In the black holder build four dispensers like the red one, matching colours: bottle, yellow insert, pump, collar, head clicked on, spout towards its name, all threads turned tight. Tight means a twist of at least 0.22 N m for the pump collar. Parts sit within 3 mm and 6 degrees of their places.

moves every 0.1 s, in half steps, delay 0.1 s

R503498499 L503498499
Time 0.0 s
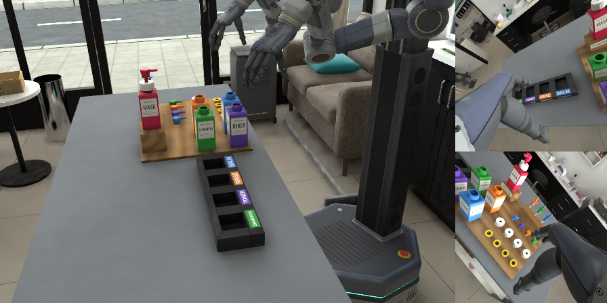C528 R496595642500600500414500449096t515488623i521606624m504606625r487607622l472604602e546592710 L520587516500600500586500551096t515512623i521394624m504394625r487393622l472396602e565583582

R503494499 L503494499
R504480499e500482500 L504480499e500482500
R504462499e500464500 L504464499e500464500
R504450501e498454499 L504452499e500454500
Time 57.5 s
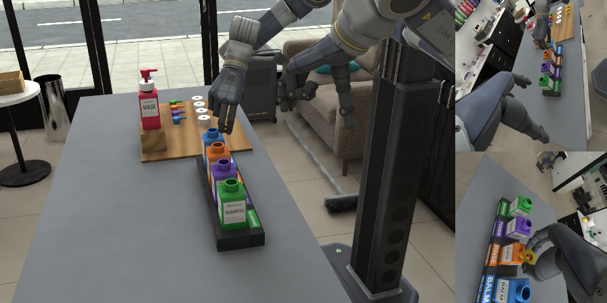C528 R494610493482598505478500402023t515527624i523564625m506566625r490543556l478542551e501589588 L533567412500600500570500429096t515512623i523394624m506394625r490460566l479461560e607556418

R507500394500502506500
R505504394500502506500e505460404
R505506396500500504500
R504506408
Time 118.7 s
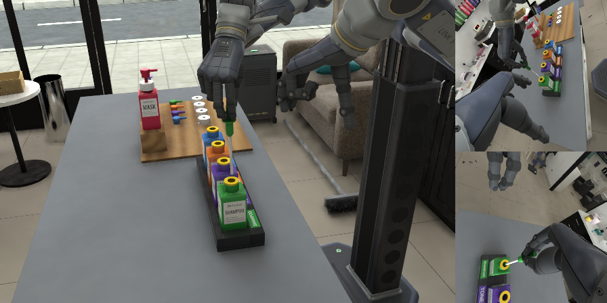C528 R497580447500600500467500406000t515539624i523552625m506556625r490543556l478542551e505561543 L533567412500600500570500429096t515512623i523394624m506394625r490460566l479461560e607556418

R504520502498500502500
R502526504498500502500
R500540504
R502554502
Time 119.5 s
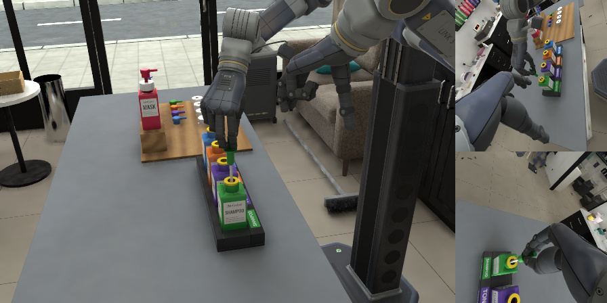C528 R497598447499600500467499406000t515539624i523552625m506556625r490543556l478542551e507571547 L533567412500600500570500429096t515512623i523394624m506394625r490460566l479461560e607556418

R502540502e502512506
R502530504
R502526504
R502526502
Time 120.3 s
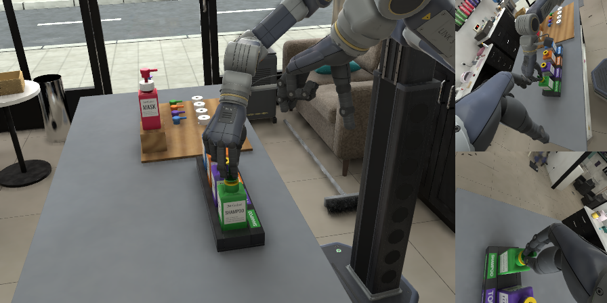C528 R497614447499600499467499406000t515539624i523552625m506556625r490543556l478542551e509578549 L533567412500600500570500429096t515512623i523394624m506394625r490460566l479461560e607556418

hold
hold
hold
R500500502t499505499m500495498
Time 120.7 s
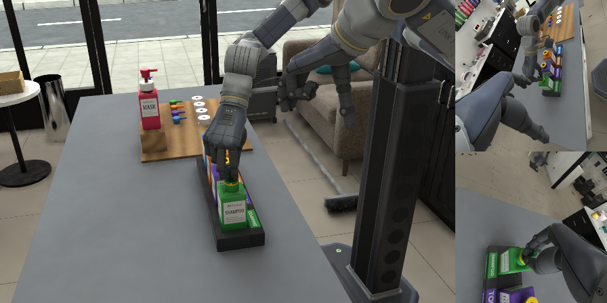C528 R497615447498600499467499406000t515540624i524552625m505556625r490543556l478542551e509578549 L533567412500600500570500429096t515512623i523394624m506394625r490460566l479461560e607556418

R500496502t500500501i500501500m501500500
R502486502t500499500i500502500m500502500
R502470502t500498499i500503500m500503500
R502448504t500496499i500504500m499503499
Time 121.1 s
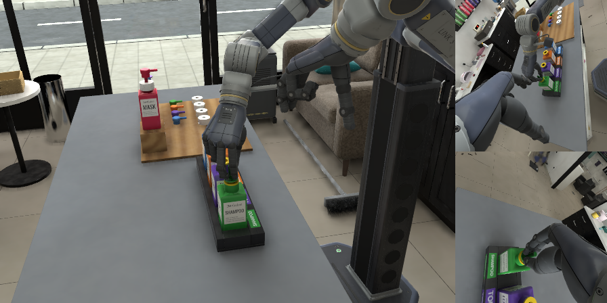C528 R497613447498600500467499406002t515538625i524554625m505558625r490543556l478542551e509578549 L532567412500600500570500429096t515512623i523394624m506394625r490460566l479461560e607556418

R499434512t500492500i501510500m500508500r500499502l500499501
R492436540t500487500i501517500m501515500r500498504l501498505
R485448573500502500500i500516500m501513500r500499503l500499504
R477468599500504500500t500493500i499507500m501504500r500499506l501498504e467518569
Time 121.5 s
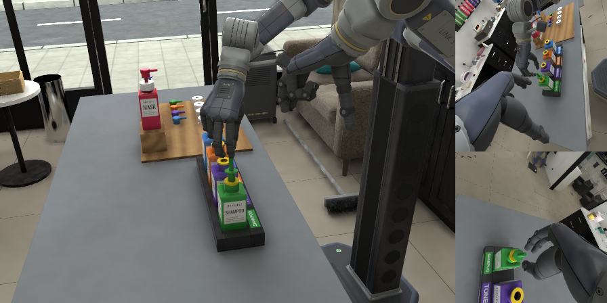C528 R495600452498600499467499406026t515528624i524568625m506570625r490541559l478540554e506575550 L533567412500600500570500429096t515512623i523394624m506394625r490460566l479461560e607556418

R475482609500506500500l501499504
R473490611502508500500i500498500m500497500r500499505l501499504
R473490609502510498500r500500502
R473490609502512498500i500499501m500499500r500500502
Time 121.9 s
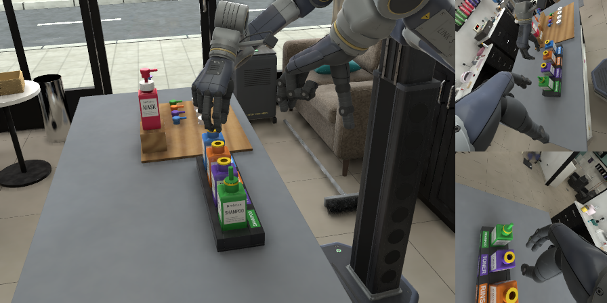C528 R489596475498600499462498408032t515523624i524571625m506571625r490540565l479539558e500581567 L532567413500600500570500429096t515512623i523394624m506394625r490460566l479461560e607556418

R471490609502512500500r500500501e496524576
R469490609500514500500e500520576
R467490609500516498500e507520572
R467492609502518498500e511520567
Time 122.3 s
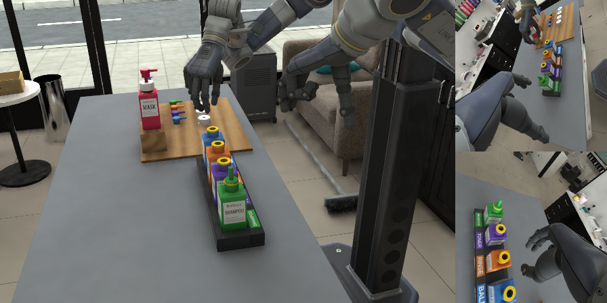C528 R483594498498600499453498412032t515523624i524570626m506570625r490540566l479539559e500587584 L533567412500600500570500429096t515512623i523394624m506394625r490460566l479461560e607556418

R467492609502520498500l500500501e515518565
R465488606502520500500
R465488606500520500500
R463490606500522498500
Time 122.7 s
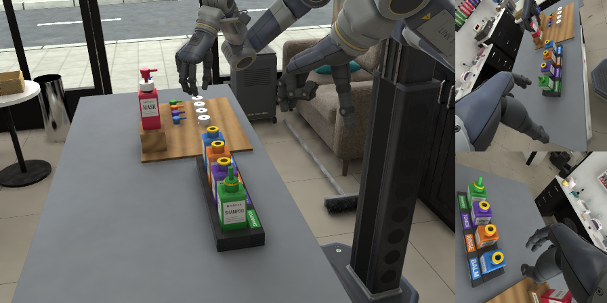C528 R475592521498600500440499420032t515523624i524570626m506570625r490540566l479539560e504591598 L533567412500600500570500429096t515512623i523394624m506394625r490460566l479461560e607556418

R461490606502522498500
R461490604502522500500e518504551
R461490604500522500500e520502551
R459488604500522500500
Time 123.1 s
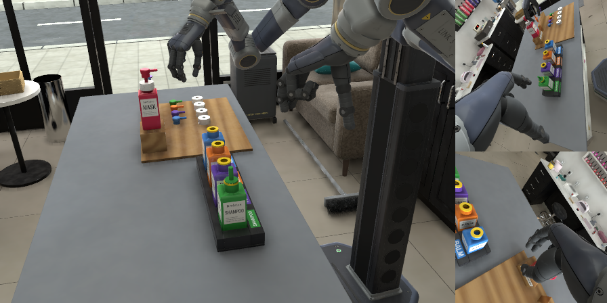C528 R466590543499600500428499431032t515523624i524570626m506570625r490540566l479539560e509593610 L533567412500600500570500429096t515512623i523394624m506394625r490460566l479461560e607556418

R459490604500522500500
R457496602500522500500
R457504602502522500500
R457514600502520500500
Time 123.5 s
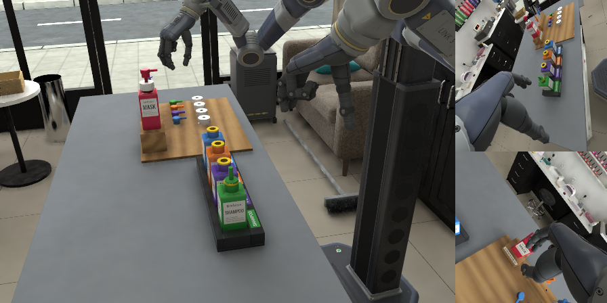C528 R457589566499600500417499444032t515523624i524570626m506570625r490540566l479539560e513594619 L533567412500600500570500429096t515512623i523394624m506394625r490460566l479461560e607556418

R455520600500520500500e525502531
R453522600500518500500
R453522598500516500500
R453522598500516500500
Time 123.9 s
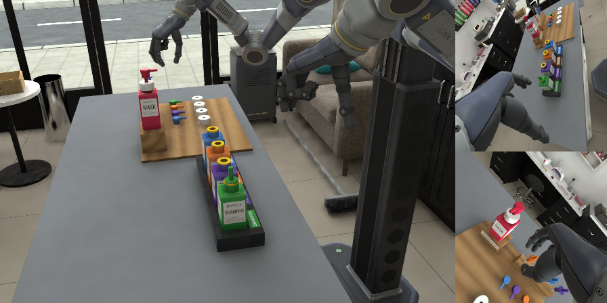C528 R447593587500600500410500456032t515523624i524570626m506570625r490540566l479539560e519595625 L533567412500600500570500429096t515512623i523394624m506394625r490460566l479461560e607556418

R453522598500516500500
R451522596502514500500
R451522596502512502500
R449522596500510502500e495478522
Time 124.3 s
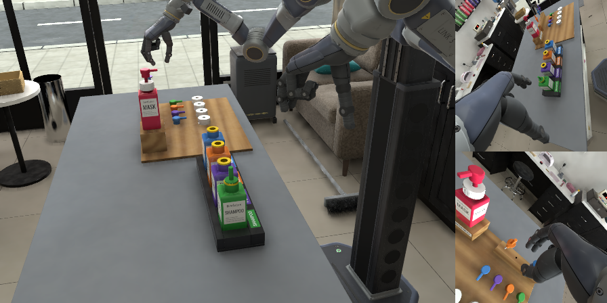C528 R436598608501600500406501467032t515523624i524570626m506570625r490540566l479539560e520593629 L533567413500600500570500429096t515512623i523394624m506394625r490460566l479461560e607556418

R450520594500508502500e489472524
R456518584500506500500
R463518570500504500500
R469516553502502502500
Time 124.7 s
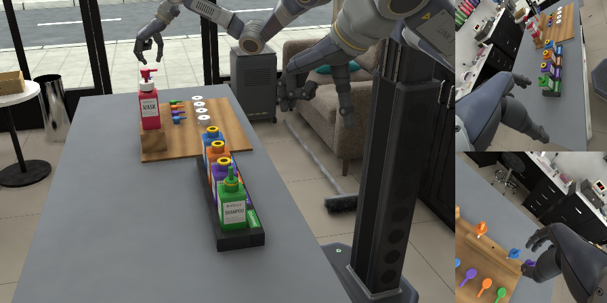C528 R425603628501600499404501472032t515523624i524570626m506570625r490540566l479539560e518588633 L532567413500600500570500429096t515512623i523394624m506394625r490460566l479461560e607556418

R478516539502502502500
R487512525
R493510516
hold
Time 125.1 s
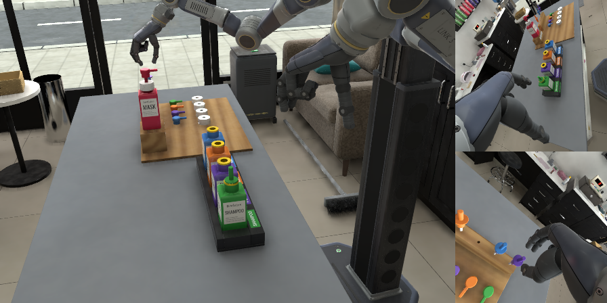C528 R421606635500600500404500473032t515523624i524570626m506570625r490540566l479539560e515584634 L532567413500600500570500429096t515512623i523394624m506394625r490460566l479461560e607556418

hold
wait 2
R502500500
R502500498
hold
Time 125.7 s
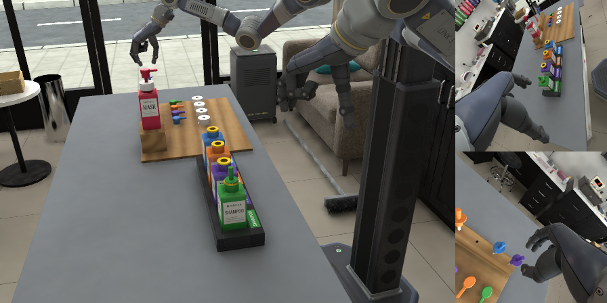C528 R420607636500600500404500473032t515523624i524570626m506570625r490540566l479539560e515584634 L532567413500600500570500429096t515512623i523394624m506394625r490460566l479461560e607556418

hold
hold
R504512498t500504500i500494500m500495500
R504528498
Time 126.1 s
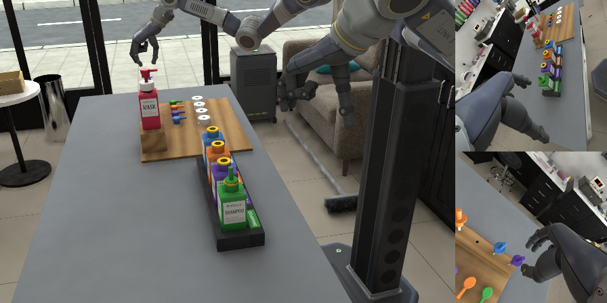C528 R420607635500600500404500473031t515523624i524570626m506570625r490540566l479539560e515584634 L532567413500600500570500429096t515512623i523394624m506394625r490460566l479461560e607556418

R504538500t500504500i500493499m500495500
R502540502t500504500i500493499m500495500
R502532500t500504500m500495500
R502520500t500504500i500496500m500495500
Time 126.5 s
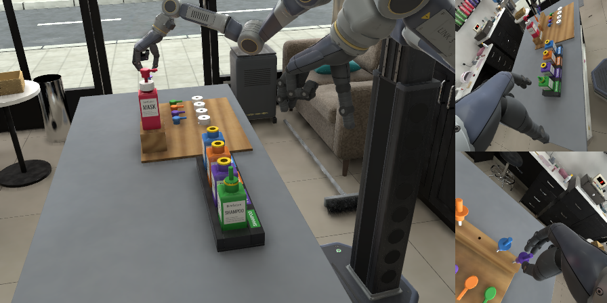C528 R421615635500600500404500473018t515529624i524561625m506563625r490540566l479539560e517588632 L532567413500600500570500429096t515512623i523394624m506394625r490460566l479461560e607556418

R502510500t500504500i500496500m500495500
Rt500504500m500495500
Rt500504500i500496500m500495500
Rt500504500i500496500m500495500
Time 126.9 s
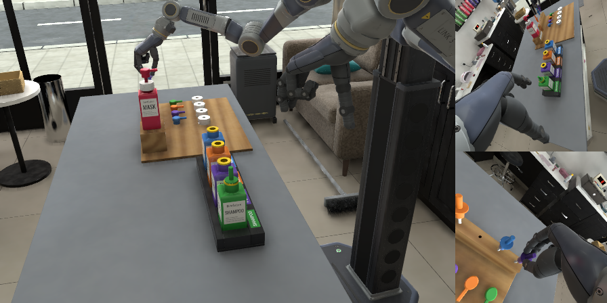C528 R421617635500600500404500473007t515534624i524556625m506556625r490540566l479539560e517589632 L533567413500600500570500429096t515512623i523394624m506394625r490460566l479461560e607556418

Rt500504500i500496500m500495500
Rt500501499i500499500m500500499
Rt500506498m500498498r500500499l500501499
Rt501510497i499498499m500496498r500500497l501500497
Rt501511497i499497499m500495498l501500497
